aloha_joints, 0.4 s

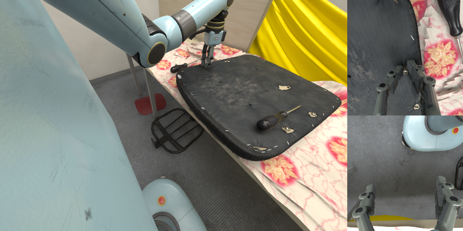R joints -24 0 133 0 -106 0, 217 -241 743, 0 0 -100, 0 100 0, 104. L joints 37 23 70 20 -105 -33, 546 423 820, 1 -1 -100, 43 90 0, 8. Torso joints 434. Camera 116 63 1104, 34 52 -78, 83 -55 0
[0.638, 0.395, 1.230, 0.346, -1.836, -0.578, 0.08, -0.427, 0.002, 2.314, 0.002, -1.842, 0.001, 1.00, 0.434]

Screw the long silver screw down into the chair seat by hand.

[0.640, 0.395, 1.228, 0.346, -1.837, -1.551, 0.08, -0.427, 0.003, 2.314, 0.003, -1.841, 0.002, 1.00, 0.434]
